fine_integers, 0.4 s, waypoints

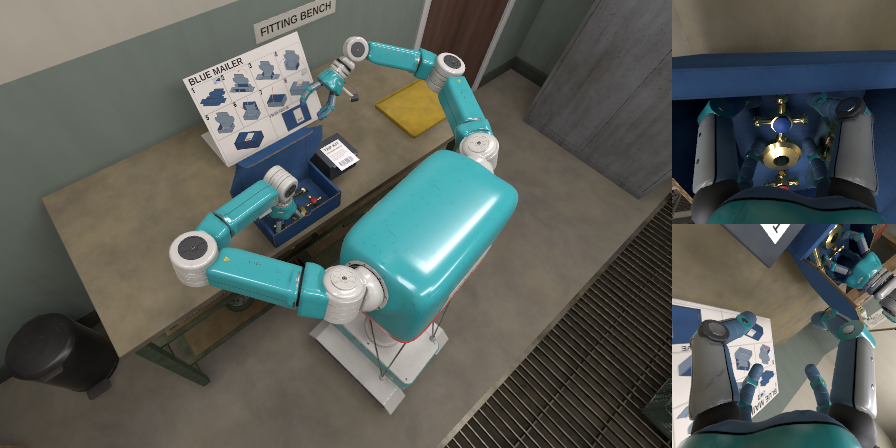R 545 -125 1035, 11 77 -63, 9 63 77, 80, tips 0 -47 124, 46 0 123, 0 47 123, -46 0 124. L 399 155 859, 12 -1 -99, 79 61 9, 68, tips 0 41 123, 40 0 123, 0 -40 123, -41 0 123. Base. Camera -107 496 1820, 33 -40 -85, -73 -69 3
54505,-12525,103485,1897,27808,13147,8008,0,-4686,12366,4615,0,12325,0,4662,12297,-4619,0,12356,39864,15545,85866,13427,27173,632,6761,0,4095,12328,4041,0,12310,0,-4006,12289,-4121,0,12350,0,0,0

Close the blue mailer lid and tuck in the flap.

55305,-8358,99342,1914,27794,13124,8062,0,-4711,12367,4651,0,12326,0,4698,12298,-4654,0,12358,39844,15684,85057,13401,27104,639,7571,0,4108,12327,4254,0,12404,0,-4744,12393,-4150,0,12362,4,1,-5
